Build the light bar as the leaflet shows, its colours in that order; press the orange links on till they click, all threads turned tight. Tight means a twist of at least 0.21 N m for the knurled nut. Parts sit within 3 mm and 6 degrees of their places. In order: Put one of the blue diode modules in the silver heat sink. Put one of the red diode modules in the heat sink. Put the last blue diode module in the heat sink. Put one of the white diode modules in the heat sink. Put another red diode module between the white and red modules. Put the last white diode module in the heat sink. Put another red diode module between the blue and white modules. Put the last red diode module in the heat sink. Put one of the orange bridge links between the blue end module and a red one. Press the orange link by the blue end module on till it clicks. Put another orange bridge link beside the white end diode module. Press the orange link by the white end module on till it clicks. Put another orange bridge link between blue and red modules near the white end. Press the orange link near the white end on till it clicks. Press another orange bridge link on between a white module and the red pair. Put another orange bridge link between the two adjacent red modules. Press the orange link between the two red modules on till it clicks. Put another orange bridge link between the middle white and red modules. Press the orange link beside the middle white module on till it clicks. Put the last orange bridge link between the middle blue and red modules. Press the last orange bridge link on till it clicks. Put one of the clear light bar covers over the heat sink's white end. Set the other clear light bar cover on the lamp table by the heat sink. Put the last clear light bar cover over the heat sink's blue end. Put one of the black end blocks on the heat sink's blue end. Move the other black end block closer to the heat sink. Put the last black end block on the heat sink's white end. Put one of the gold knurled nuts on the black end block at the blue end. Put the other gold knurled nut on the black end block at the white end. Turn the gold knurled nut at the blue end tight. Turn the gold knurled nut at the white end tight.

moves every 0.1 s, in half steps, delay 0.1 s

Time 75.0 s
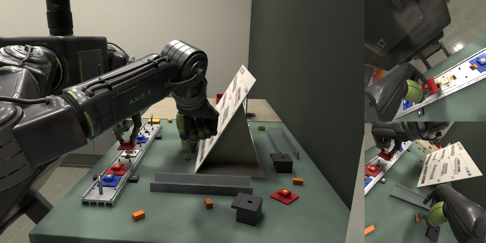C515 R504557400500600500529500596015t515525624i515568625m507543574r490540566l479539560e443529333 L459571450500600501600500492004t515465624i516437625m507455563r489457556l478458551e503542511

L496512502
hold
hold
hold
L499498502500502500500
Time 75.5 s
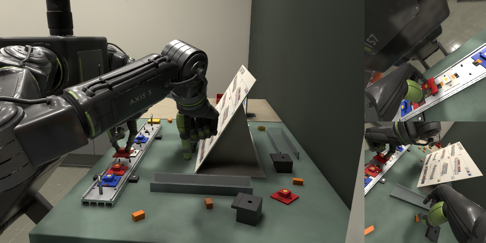C515 R504557400500600500529500596015t515525624i515568625m507543574r490540566l479539560e443529333 L458575449500600500599500489004t515465624i516437625m507455563r489457556l478458551e502544510

hold
L500500500500498500500
L504502498500494500500
L505504497500492500500
L503506500498494499500
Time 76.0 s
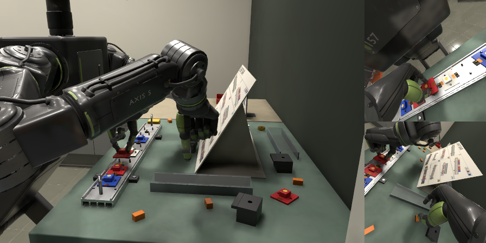C515 R504557400500600500529500596015t515525624i515568625m507543574r490540566l479539560e443529333 L458575448500600501599500490004t515465624i516437625m507455563r489457556l478458551e502544510

L499508502
L499510502
L499510502
L499510502
L499508502
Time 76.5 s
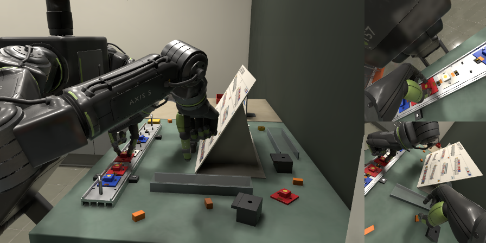C515 R504557400500600500529500596015t515525624i515568625m507543574r490540566l479539560e443529333 L459578448501600500600499493004t515465624i516437625m507455563r489457556l478458551e501545511

L499508502
L499510502
L499510502
L499512502
L499498502
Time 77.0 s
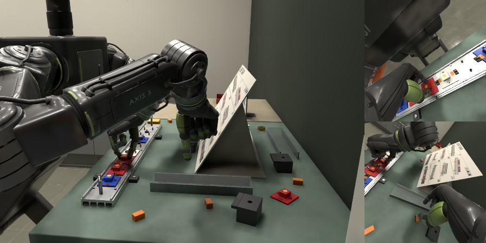C515 R504557400500600500529500596015t515525624i515568625m507543574r490540566l479539560e443529333 L459580448500600500600500492004t515466624i516438625m507455563r489457556l478458551e501547511

Lt506468486
hold
hold
hold
hold
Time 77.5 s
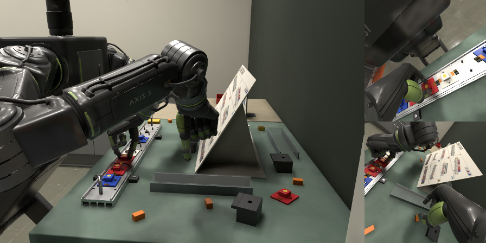C515 R504557400500600500529500596015t515525624i515568625m507543574r490540566l479539560e443529333 L459580448500600500600500492005t516466624i516438625m507455563r489457556l478458551e501547511

Lt503480493i503520493
Lt500497499i500504499
Lt500502500i500498500
Lt500503500i499496500
L499492502t500507499i499493500m500500502r500501501l500501501
L499484502t500507500i499492501m500501506r500502504l500500503
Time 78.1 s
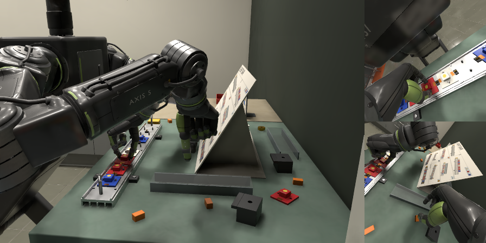C515 R504557400500600500529500596015t515525624i515568625m507543574r490540566l479539560e443529333 L459580448501600500600499492008t516469625i517437625m507455563r489457556l478458551e501546511

L497474503t499504500m500502507r500501503l500501504
L501468508500498500500i499500500m499501507r500501507l501503504
L515468537499492502500m499500506l501502505
L533472569497484500500m500500502
L544484592494478500500m500500502r500500502
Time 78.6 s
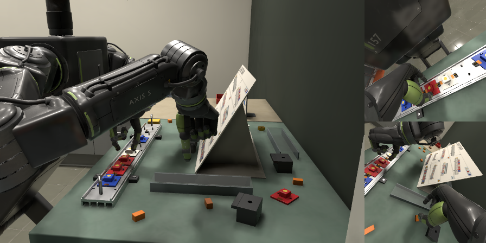C515 R504557400500600500529500596015t515525624i515568625m507543574r490540566l479539560e443529333 L460573451500600500600500495016t515475624i515430625m506457572r490460563l478461557e502544515

L549496602494474500500r500500502l501500502
L548500600496472499500i500501500m500499502
L548500597494470498500e447482637
L548500597493468499500
L549498599493466499500
